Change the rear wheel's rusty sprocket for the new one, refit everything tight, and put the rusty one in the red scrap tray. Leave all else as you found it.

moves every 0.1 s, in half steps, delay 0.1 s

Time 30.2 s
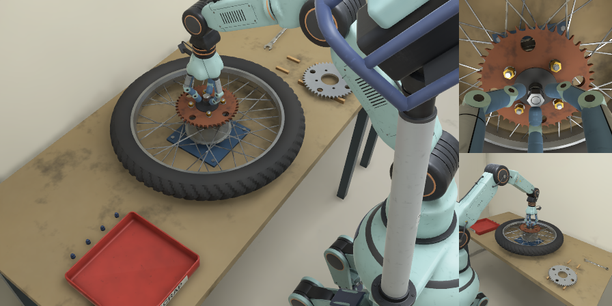C549 R482731504500600500597500524029t500477647i520511646m481511647e548635458

Rt500505500i496498500m505497500
Rt500505500i496498500m505497500
Rt500505500i496498500m505497500
Rt500503500i496498500m503499500
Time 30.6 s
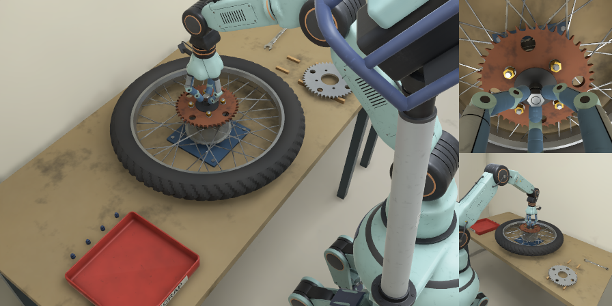C549 R482731504500600500597500524017t500484647i515508647m486508647e548635458

Rt500504498i496498498m506497497
Rt500510495i488493493m513492492
Rt500515491i481489487m520488486
Rt500516491i480489487m521488486
R500498500502492500500i481489488
R500498500502452500500
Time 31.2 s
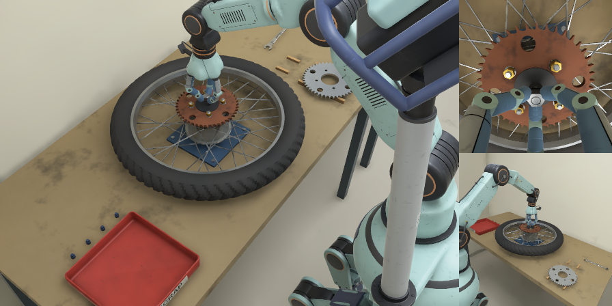C549 R482731504500600500597500524013t500486646i513508646m488507647e548636458

R500498500500408498500
R500498500500388498500
R500498500500384498500
R500498500500386500500
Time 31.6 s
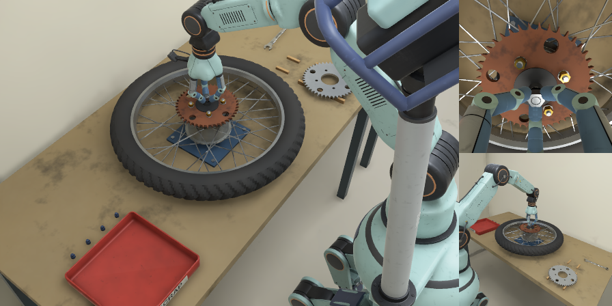C549 R482731504500600500568499573013t500486646i513508646m488507647e548635458

R500498500498384500500
R500498500500386498500
R498498500500384498500
R500498500500384498500
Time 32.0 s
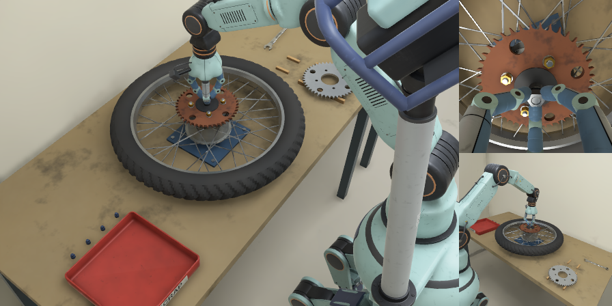C549 R483731505500600500488500599013t500486646i513508646m488507647e548635458

R500498500500386498500
R500498498500386498500
R500498498498384500500
R500498498498386500500
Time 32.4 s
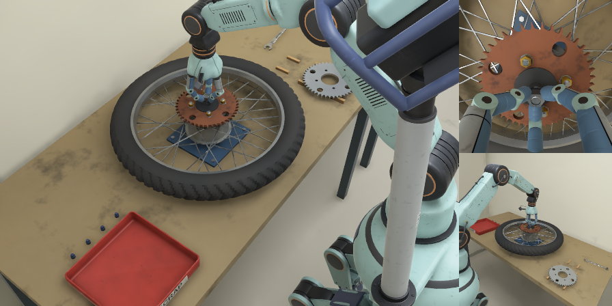C549 R482731505500600501416500554013t500486646i513508646m488507647e548635458

R500498498500384498500
R500498498500386498500
R500498498500384498500
R502498498500386498500
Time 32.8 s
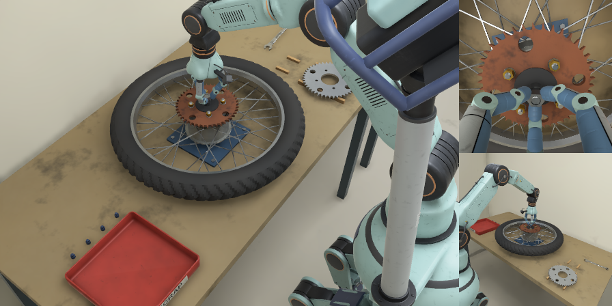C549 R482731505500600500404500471013t500486646i513508646m487506647e548636458

R502498498500386498500
R502498498500386498500
R502498498500384500500t500515492i483488488m521490486
R502498498500386500500
